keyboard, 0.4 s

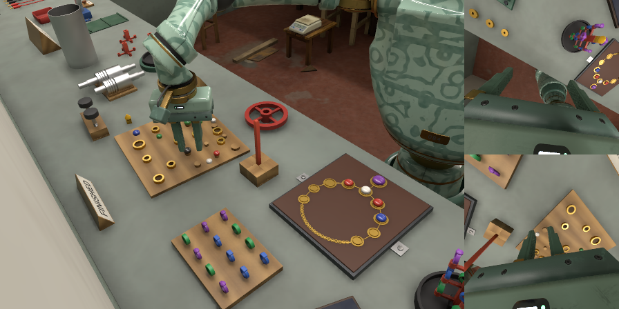R -126 490 595, 0 100 0, -100 0 5, 25. L 437 363 289, 0 100 0, -82 0 57, 110. Base. Camera 1450, -6 66 75, 100 8 0

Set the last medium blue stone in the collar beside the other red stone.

R> a70 f8 w63 e1
